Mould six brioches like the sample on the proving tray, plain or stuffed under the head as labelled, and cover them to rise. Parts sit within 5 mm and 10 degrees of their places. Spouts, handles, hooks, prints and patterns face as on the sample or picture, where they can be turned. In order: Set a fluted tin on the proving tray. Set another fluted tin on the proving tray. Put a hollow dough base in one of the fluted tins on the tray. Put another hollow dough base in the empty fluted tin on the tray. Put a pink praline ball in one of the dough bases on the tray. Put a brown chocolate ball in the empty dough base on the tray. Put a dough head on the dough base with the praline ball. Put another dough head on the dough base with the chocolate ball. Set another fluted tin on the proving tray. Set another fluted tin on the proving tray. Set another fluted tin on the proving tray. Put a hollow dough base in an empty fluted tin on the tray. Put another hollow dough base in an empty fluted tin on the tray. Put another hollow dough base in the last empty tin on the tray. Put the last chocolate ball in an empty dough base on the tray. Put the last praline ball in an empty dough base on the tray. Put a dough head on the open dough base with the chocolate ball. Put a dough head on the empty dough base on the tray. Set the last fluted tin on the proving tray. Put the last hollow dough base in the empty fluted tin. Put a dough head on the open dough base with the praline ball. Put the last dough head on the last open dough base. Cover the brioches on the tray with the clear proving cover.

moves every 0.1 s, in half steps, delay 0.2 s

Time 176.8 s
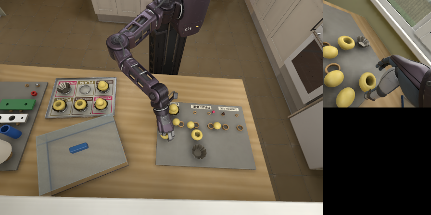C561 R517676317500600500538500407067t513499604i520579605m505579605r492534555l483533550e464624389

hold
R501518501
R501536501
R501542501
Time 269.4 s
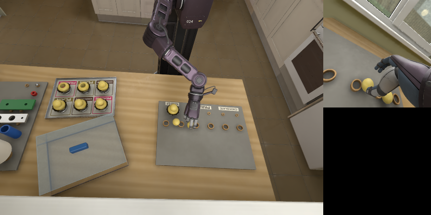C561 R549676330510598485474488404049t513508605i520570605m505570605r492534556l482533550e501616401

hold
hold
R503522503
R503544503
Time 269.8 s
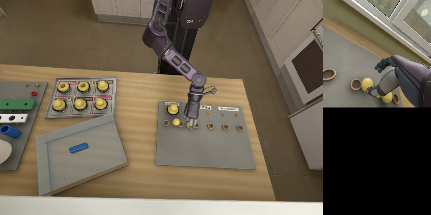C561 R549676330510598485474488404049t513508605i520570605m505570605r492534556l482533550e501616401

R503554503
R501546501
R500528503
hold
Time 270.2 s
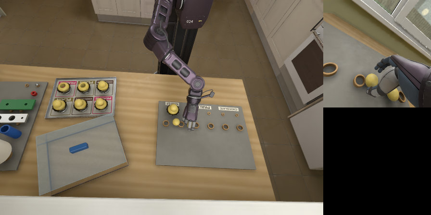C561 R549685330510598485474488404049t513508605i520570605m505570605r492534556l482533550e502621401

hold
R503498503
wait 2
Rt500505500i500494500m500494500
Rt500511500i500488500m500488500
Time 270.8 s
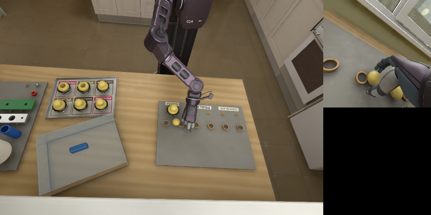C561 R549687330510598485474488404049t513508605i520570605m505570605r492534556l482533550e502622401

Rt500511500i500488500
Rt500503500i500499500m500499500r500500499l500500499
Rt500506498i500499499m500499499r500500497l500500498
hold
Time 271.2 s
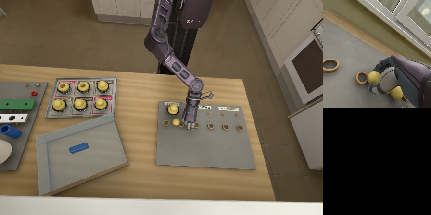C561 R549687330510598485474488404032t513516605i520561606m505561605r492534556l482533550e502622401

Rt500506499i500496500m500496500l501500498
R501492501i500496500m500496500r500500498l501500498
R501482501r500500498
R501460501t501506499m500496499r500500498l500500498
